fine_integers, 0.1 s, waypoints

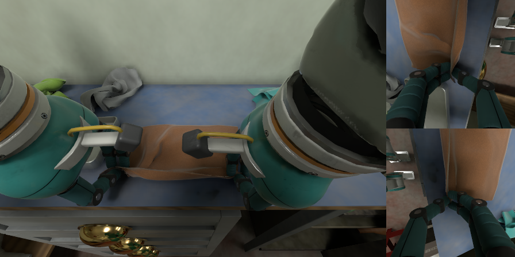R 304 -74 847, 33 0 -94, 94 1 33, 0, tips 0 -9 146, 12 2 146, -12 1 146. L 312 128 848, 34 -1 -94, -94 1 -34, 0, tips 0 10 144, 12 -7 145, -12 -7 146. Base. Head 0 43. Camera 191 0 1049, 73 0 -68, 0 -100 0
30391,-7430,84673,20319,20496,3433,0,0,-905,14602,1152,241,14635,-1151,134,14632,31209,12757,84797,-20278,20413,-3606,0,0,979,14364,1151,-654,14483,-1151,-691,14554,0,0,0,-6,7492

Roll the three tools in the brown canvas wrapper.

29522,-7418,84601,20671,20853,2848,2709,0,-2321,14578,1152,2241,14636,-1152,2317,14648,30390,12784,84652,-20640,20756,-3004,2572,0,2293,14534,1151,-2121,14665,-1151,-2112,14691,-61,0,-2,-6,7460
